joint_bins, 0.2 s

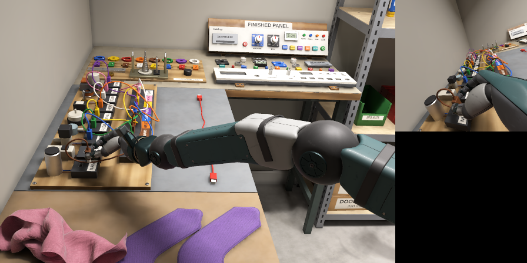R joints -19 76 44 -9 71, 883 322 76, 45 76 -47, 87 -50 3, 6, tips 15 32 124, 16 60 125, 7 45 64. Torso joints 626. Base. Camera 72 554 608, 72 -48 -49, -53 -85 6

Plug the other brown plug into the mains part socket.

126 142 102 140 128 0 128 128 128 128 128 128 128 128 128 128 128 128 128
